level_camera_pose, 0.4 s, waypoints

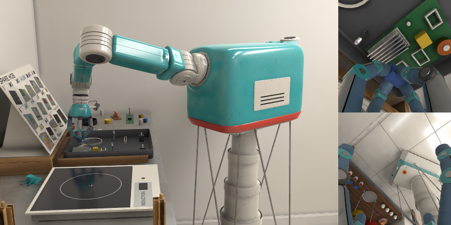R 317 368 1892, 0 100 -1, 24 -1 -97, 126, tips 0 -73 123, 72 0 123, 0 72 123, -72 0 123. L -335 417 1327, -6 99 -9, 97 8 21, 10, tips 0 13 122, 16 0 122, 0 -11 122, -17 0 122. Base. Camera 1296, 0 24 97, 100 0 0
R579592723500600499524499403126t500500500i500500500m500500500r500500500 L416604582494599491597508521010t500500500i500500500m500500500r500500500 B500500500

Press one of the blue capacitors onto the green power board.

L416610574493599491599508511000t500485491i479501489m500520487r520502489 B499500500
